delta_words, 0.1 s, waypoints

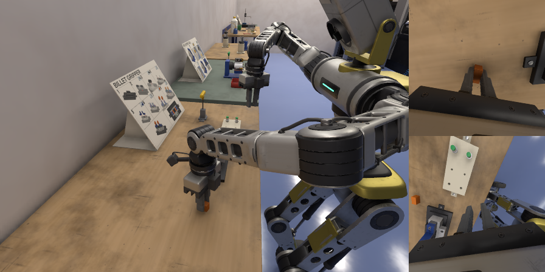R 193 354 924, 0 100 0, 92 0 38, 18. L -4 491 501, 0 100 0, 52 0 85, 16. Base. Camera 507, 0 48 88, 100 0 0

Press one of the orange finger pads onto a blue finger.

R up 1 L up 1 tipaway 0 close 16 B500500500
